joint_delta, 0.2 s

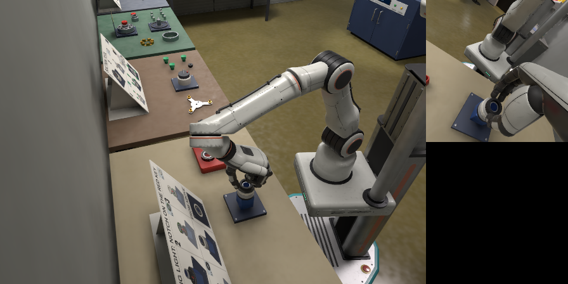R joints -27 20 85 -49 144 136, 443 200 129, 0 -1 -100, -97 -24 0, 40, tips 21 36 176, 33 96 178, 9 98 177, -15 61 80, -31 59 72. Torso joints 405. Base. Camera 553 854 904, 0 -74 -67, -100 2 -2

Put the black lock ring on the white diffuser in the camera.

R457498505402518344507t499495500i500506500m500506500r500499501l501500500 B500500500
